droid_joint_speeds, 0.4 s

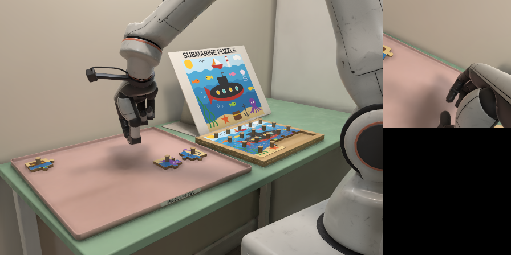R joints -25 14 113 -55 37 62, 621 184 59, -2 -3 -100, 98 -21 -1, 10, tips 25 45 155, 25 89 156, 8 62 105, -14 57 94, -31 55 84. Torso joints 372. Base. Camera -204 538 374, 80 -53 -30, -55 -83 -1

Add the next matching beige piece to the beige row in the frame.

[0.01, 0.28, -0.39, 1.17, -0.45, -1.65, 0.93, 0.000, 0.000, 0.000, 0.000, 0.000, 0.000, 0.000, 0.000, 0.000, 0.000, 0.000, 0.000, 0.000, 0.000, 0.000, 0.000, 0.000, 0.000, 0.000]
